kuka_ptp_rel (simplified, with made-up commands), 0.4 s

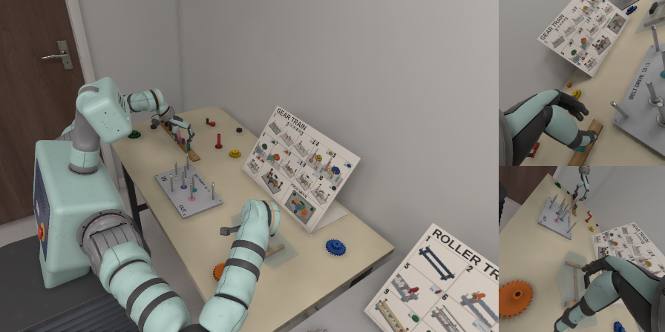R joints 13 94 22 123 135 -79 5, 434 -299 127, 0 0 -100, 57 82 0, 81, tips 13 -10 103, 18 89 104, 3 90 105. L joints 47 81 -7 128 105 -94 64, 494 262 115, 0 -3 -100, -94 33 0, 28, tips 13 -19 104, 20 -60 105, 5 -60 105. Torso joints 119. Base. Camera 58 -768 807, 49 65 -59, 83 -56 7

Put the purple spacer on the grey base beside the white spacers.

R: PTP_REL {A1 0.08, A2 -0.04, A3 -0.53, A4 0.02, A5 -0.28, A6 0.29, A7 -0.19}
L: PTP_REL {A1 -8.74, A2 1.07, A3 7.30, A4 -12.22, A5 -1.67, A6 2.25, A7 -9.49}
L: GRIP(27.6)
SET_torso({t1 1.4})
